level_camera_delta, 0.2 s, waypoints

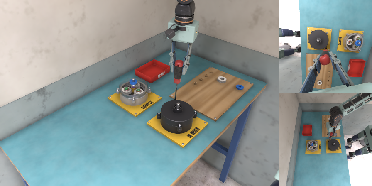R 147 490 811, 0 100 1, -91 0 42, 32. Base. Camera 1583, -1 60 80, 100 1 0

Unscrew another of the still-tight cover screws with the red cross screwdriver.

R502503502500441500469 B500500500
